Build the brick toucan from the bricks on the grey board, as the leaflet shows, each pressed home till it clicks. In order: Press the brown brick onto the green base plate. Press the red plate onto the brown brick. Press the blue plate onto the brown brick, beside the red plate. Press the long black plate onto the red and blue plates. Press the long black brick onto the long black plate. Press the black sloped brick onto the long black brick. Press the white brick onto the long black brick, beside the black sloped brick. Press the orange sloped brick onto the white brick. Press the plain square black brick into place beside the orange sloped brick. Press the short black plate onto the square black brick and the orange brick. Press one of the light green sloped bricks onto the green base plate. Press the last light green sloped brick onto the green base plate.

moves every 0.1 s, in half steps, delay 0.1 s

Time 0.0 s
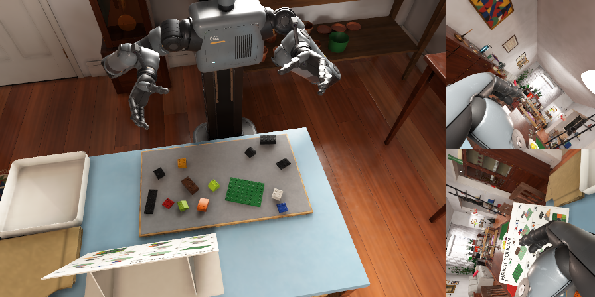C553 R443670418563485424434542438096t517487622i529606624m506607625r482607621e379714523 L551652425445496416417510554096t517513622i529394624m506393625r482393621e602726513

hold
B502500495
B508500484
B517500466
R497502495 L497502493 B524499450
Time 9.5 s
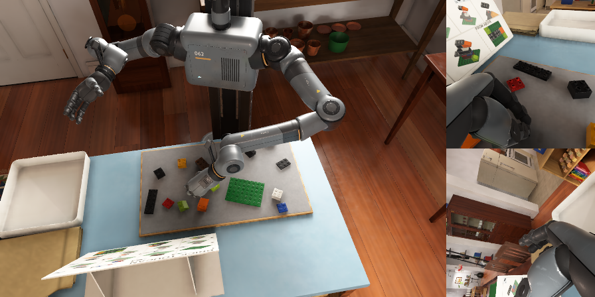C553 R392670421526485405414542470096t517487622i529606623m506607625r482607621e377714544 L464750398465584541566491575000t517462624i524446625m506456573r487460565e581694429

L510466502m500500501
L517470503
L521478503
L517486503
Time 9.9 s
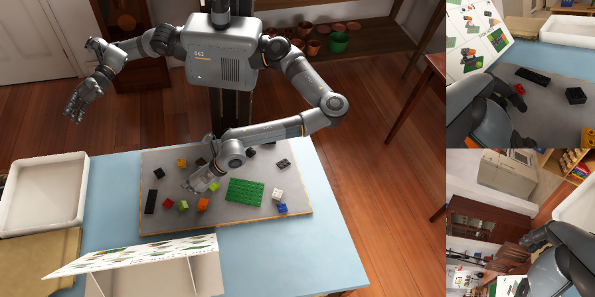C553 R392670421526485405414542470096t517487622i529606623m506607625r482607621e377714544 L465743398465584541566491575025t517483624i526425625m506456575r487460567e583691430

L509494500
hold
hold
L504500509
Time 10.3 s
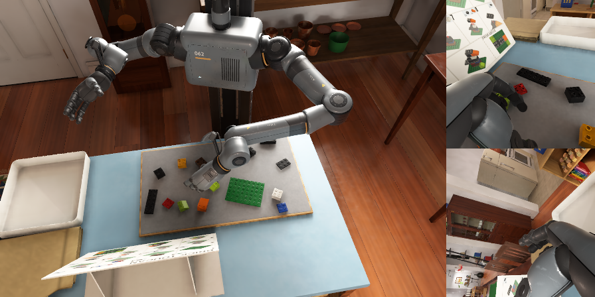C553 R392670421526485405414542470096t517487622i529606623m506607625r482607621e377714544 L468742398465584541566491575026t516483624i526425625m506456575r487460567e585690431

L510500517
L517500532
L523500544500502500500
L531500556e537482527
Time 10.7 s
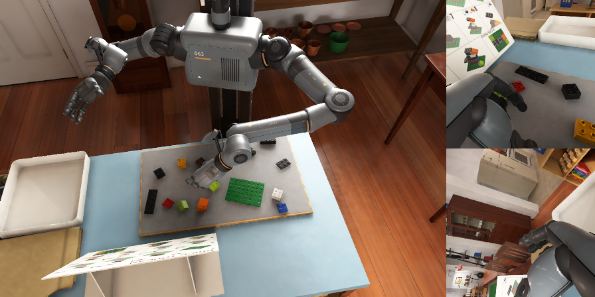C553 R392670421526485405414542470096t517487622i529606623m506607625r482607621e377714544 L470742402465584541566491575026t516483624i526425625m506456575r487460567e588689433

L536500563
L532502560502502499500
L526500552
L519500535
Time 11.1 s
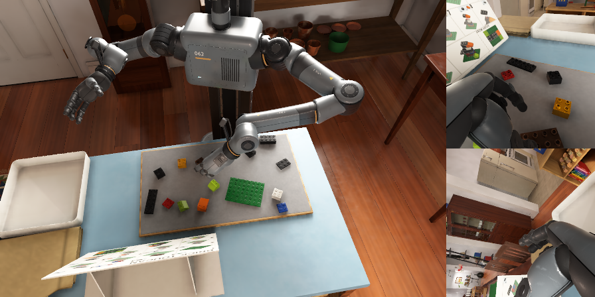C553 R392670421526485405414542470096t517487622i529606623m506607625r482607621e377714544 L477742414465584541567491574026t516483624i526425625m506456575r487460567e596686440

L512500521500502500500
L505502511
L502500504
hold
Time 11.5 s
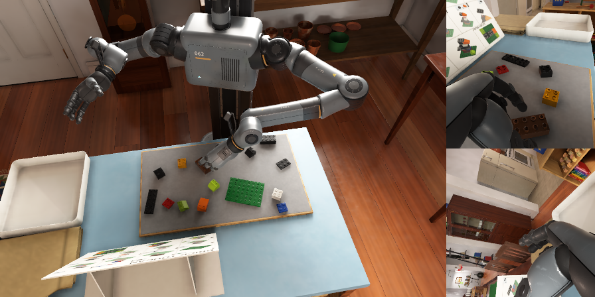C553 R392670421526485405414542470096t517487622i529606623m506607625r482607621e377714544 L480742420466584542567491573026t516483624i526425625m506456575r487460567e599685443

hold
L493508499
L486518498
L481528498500498500500
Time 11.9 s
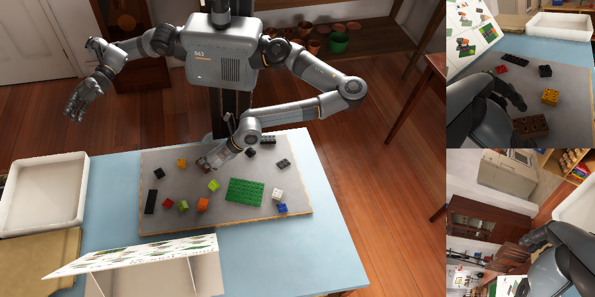C553 R392670421526485405414542470096t517487622i529606623m506607625r482607621e377714544 L479743420466584542568491573026t516483624i526425625m506456575r487460567e599685442

L481532498t501496500i500502500
L488532499t500494500i499505500
L495528498
L497518499t500495500i500505500
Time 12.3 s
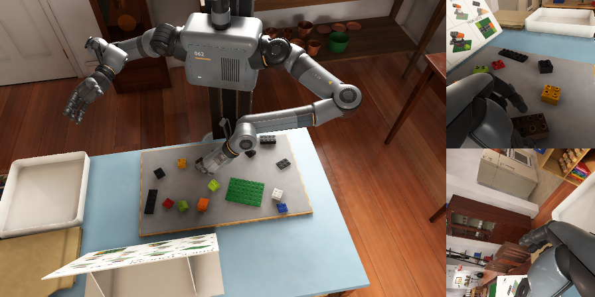C553 R392670421526485405414542470096t517487622i529606623m506607625r482607621e377714544 L475749419466584542567490574021t517479624i526428625m506456575r487460567e596691440

L500510500t500496500i499505500
Lt500496500
Lt500499500i500499500
Lt501494499i500506499m500500499r500500499
Lt501488497i499513496m500500497r500500497
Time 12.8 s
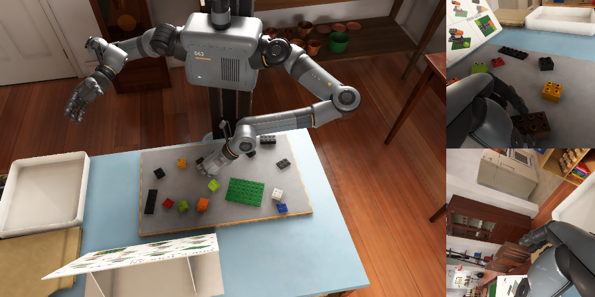C553 R392670421526485405414542470096t517487622i529606623m506607625r482607621e377714544 L475751419466584542567491574016t517476624i526431625m506456575r487460567e595693440

Lt501482495i498519494
Lm500500497r500500497
Lt502482495m500500497r500500497
Li498518494m500500497r500500497
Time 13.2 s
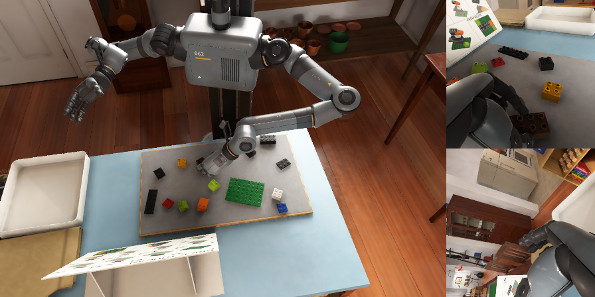C553 R392670421526485405414542470096t517487622i529606623m506607625r482607621e377714544 L475751419466584542567491574013t515474623i525433625m506456572r487460563e595693440

L500500500t504483495m500500497r500500497
L500494500500498500500
L504488498m500500497r500499497
L512478492500494500500
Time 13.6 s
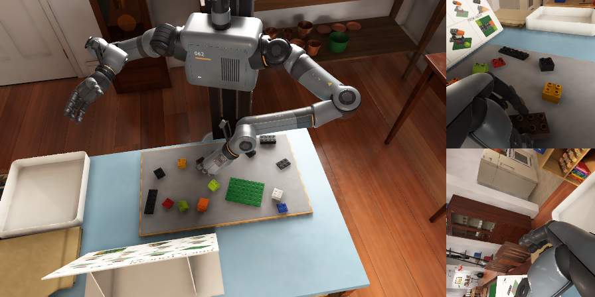C553 R392670421526485405414542470096t517487622i529606623m506607625r482607621e377714544 L475750419465584542566491574013t515474623i525433625m506456568r487460560e596693440

L524468485500488500500
L541464474500480500500m500500497r500499498
L555466466500474500500
L563472460500470500500
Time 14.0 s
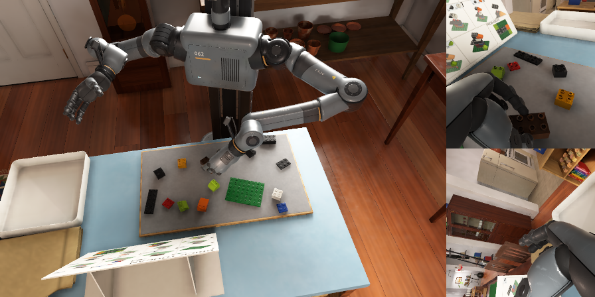C553 R392670421526485405414542470096t517487622i529606623m506607625r482607621e377714544 L482744415461584537557491581013t515474623i525433625m506456565r487458557e600688444

L567482455500466500500
L568490453500464500500
L567498455500466500500
L568506453500464500500t505483496m500499499r500499500
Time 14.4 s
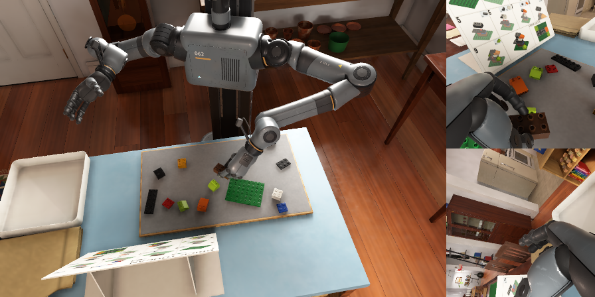C553 R392670421526485405414542470096t517487622i529606623m506607625r482607621e377714544 L496740405453584526535491593013t515474623i525433625m506456564r487458557e607681453

L567512454500466500500
L560514459500470500500
L552514465499474498500e508484516
L539512475499480498500e502490510
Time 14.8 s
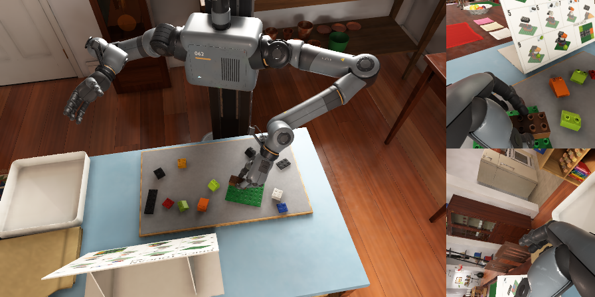C553 R392670421526485405414542470096t517487622i529606623m506607625r482607621e377714544 L510743395448584515512490599013t516474623i525433625m506455563r486457556e611677461

L524508485500488500500
L510504493500494500500
hold
hold
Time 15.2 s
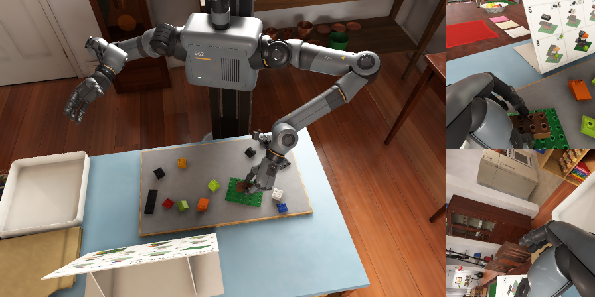C553 R392670421526485405414542470096t517487622i529606623m506607625r482607621e377714544 L514744392448585510504491599013t516474623i525433625m506455563r486457556e612676462

hold
L501508502
L500516504
L501518506
L500516504
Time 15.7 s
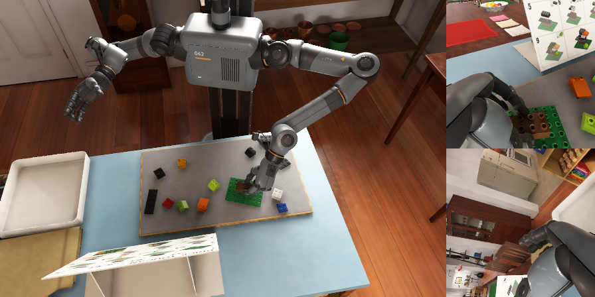C553 R392670421526485405414542470096t517487622i529606623m506607625r482607621e377714544 L514746392448585510504491599013t516474623i525433625m506455563r486457556e612677462

L501512502501500497500
L500506500
L499502498500500500500
L499502498
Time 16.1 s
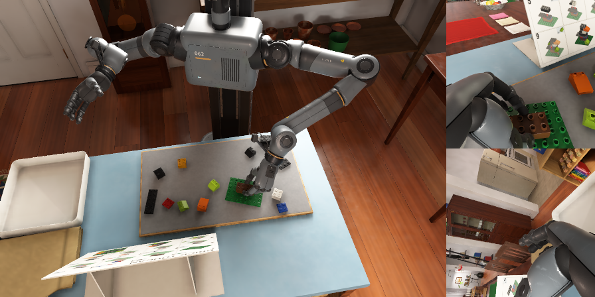C553 R392670421526485405414542470096t517487622i529606623m506607625r482607621e377714544 L514748393448585510504490599013t516474623i525433625m506455563r486457556e612679462

L499502498
L500502500
L500502500
L500504500
